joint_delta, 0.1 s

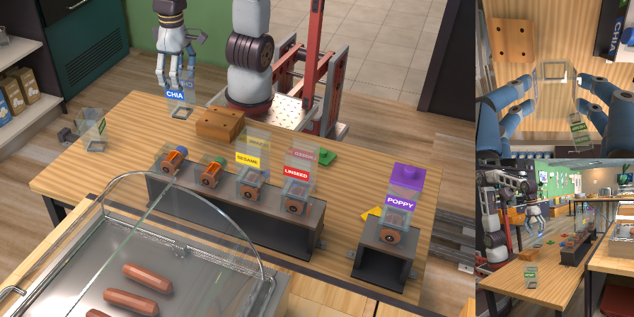R joints 0 -3 111 3 71 -11, 712 13 224, 3 4 -100, 98 19 3, 51, tips 19 -33 146, 18 34 146, -18 34 146, -18 -33 146. Torso joints 223. Base. Camera 1538 699 865, -65 -40 -65, -52 86 -1

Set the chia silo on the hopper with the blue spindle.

R466540411511536543485t500531489i500456481m500456481r500544481
